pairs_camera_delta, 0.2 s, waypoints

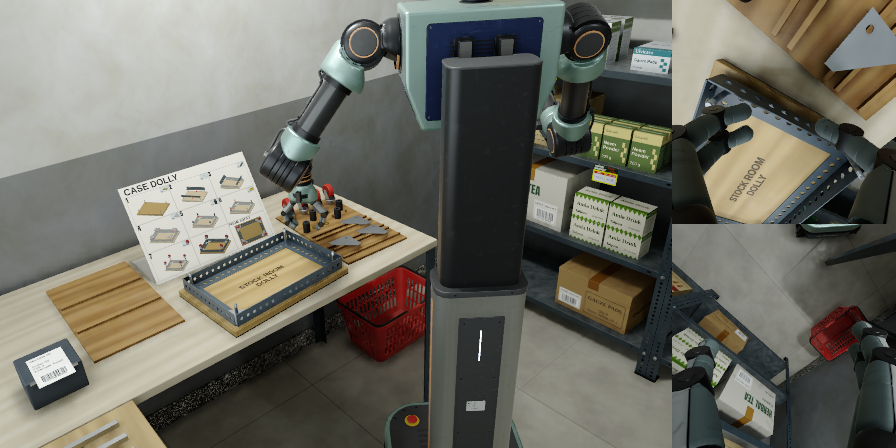R 622 -228 1828, 6 89 46, -100 5 2, 126, tips 0 -75 146, 12 74 147, -12 74 147. L -92 9 1739, 6 89 46, 95 9 -30, 58, tips 0 38 136, 12 -37 137, -12 -37 137. Base. Camera 895, -6 -89 -46

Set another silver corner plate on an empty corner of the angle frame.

R: position x=+0 y=+0 z=+1 thumb thumb_x=+0 thumb_y=+0 thumb_z=+0 index index_x=+0 index_y=+0 index_z=+0 middle middle_x=+0 middle_y=+0 middle_z=+0 | L: position x=+22 y=+1 z=+10 rotation rx=+0.9 ry=+14.1 rz=+7.1 grip=+1 thumb thumb_x=+0 thumb_y=+0 thumb_z=+0 index index_x=+0 index_y=+0 index_z=+0 middle middle_x=+0 middle_y=+0 middle_z=+0 | base forward=+0 left=+0 turn_left=+0.0
